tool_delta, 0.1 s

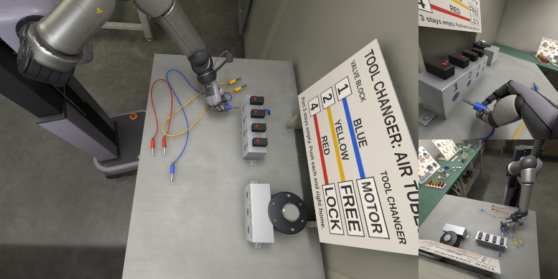R 96 653 372, 56 83 -4, -7 0 -100, 2, tips 13 27 104, 13 48 105, 5 37 55, -8 30 54. Base. Camera 705, 5 93 35, 100 -5 0

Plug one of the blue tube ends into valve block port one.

R501500502500500500498t502521492i504480491m500500500r500500500 B500500500
